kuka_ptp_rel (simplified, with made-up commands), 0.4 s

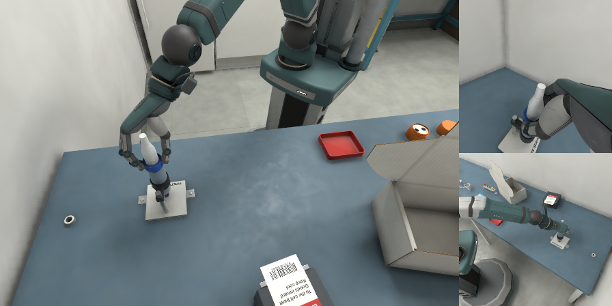R joints -2 28 88 19 44, 738 61 158, 24 42 -87, 86 -52 -2, 33, tips 16 22 124, 21 69 124, 4 71 124. Torso joints 487. Base. Camera 865 390 576, -47 -41 -78, -66 75 0

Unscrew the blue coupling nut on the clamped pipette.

PTP_REL {A1 -2.04, A2 5.63, A3 -13.61, A4 14.99, A5 -45.64}
GRIP(16.3)
SET_thumb({thumb_x -0.1, thumb_y 6.8, thumb_z -2.8})
SET_index({index_x 0.1, index_y -4.9, index_z -1.5})
SET_middle({middle_x 0.3, middle_y -3.3, middle_z -0.9})
SET_base({forward 0.0, left 0.0, turn_left 0.05})
